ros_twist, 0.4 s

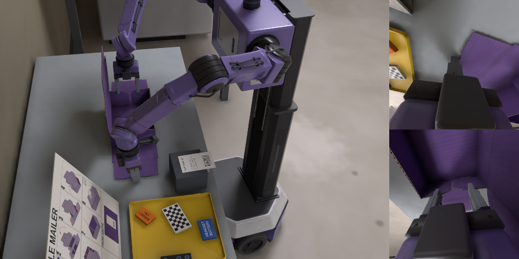R 491 -110 83, 1 0 -100, 99 -14 1, 65. L 547 295 14, -8 8 -99, -1 -100 -8, 0. Base. Camera 665 1267 1147, -23 -69 -68, -95 30 2

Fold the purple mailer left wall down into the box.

right_twist: {linear: {x: 0.000, y: 0.000, z: 0.000}, angular: {x: 0.00, y: 0.00, z: 0.00}}
right_gripper: {position: 0.066}
left_twist: {linear: {x: 0.005, y: -0.004, z: 0.006}, angular: {x: -0.08, y: 0.55, z: -0.14}}
left_gripper: {position: 0.000}
cmd_vel: {linear: {x: 0.000, y: 0.000}, angular: {z: 0.000}}
